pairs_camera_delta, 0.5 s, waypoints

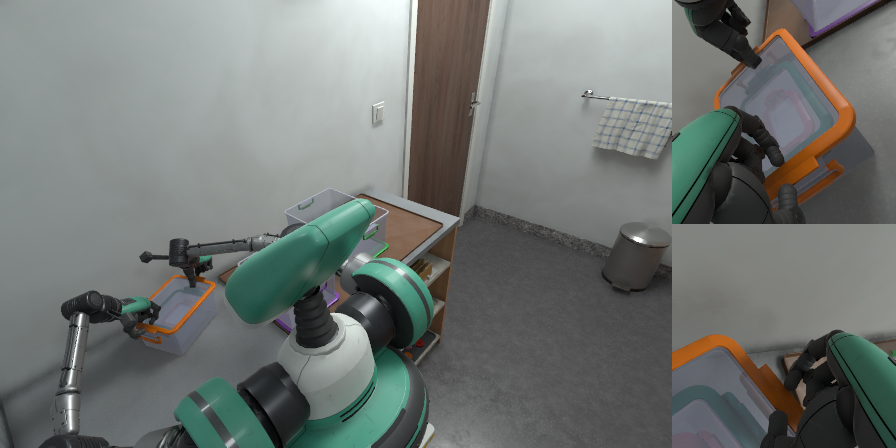R -447 181 1180, -1 83 56, -7 -56 83, 12, tips 18 28 107, 18 64 108, 6 45 62, -10 43 56, -22 42 51. L -524 292 1015, 0 82 57, -35 53 -77, 9, tips 18 -30 106, 18 -64 108, 6 -45 63, -10 -43 56, -22 -42 51. Base. Camera 866, -6 -84 -54

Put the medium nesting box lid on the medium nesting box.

R: position x=+0 y=+1 z=+0 rotation rx=+0.0 ry=+0.0 rz=-0.3 grip=-12 thumb thumb_x=-3 thumb_y=+5 thumb_z=-4 index index_x=+1 index_y=-8 index_z=-3 middle middle_x=+0 middle_y=+0 middle_z=+0 ring ring_x=+0 ring_y=+0 ring_z=+0 little little_x=+0 little_y=+0 little_z=+0 | L: position x=-2 y=+3 z=-3 rotation rx=-0.2 ry=+0.0 rz=-0.1 grip=-9 thumb thumb_x=-1 thumb_y=-4 thumb_z=-2 index index_x=+2 index_y=+10 index_z=-5 middle middle_x=+0 middle_y=+0 middle_z=+0 ring ring_x=+0 ring_y=+0 ring_z=+0 little little_x=+0 little_y=+0 little_z=+0
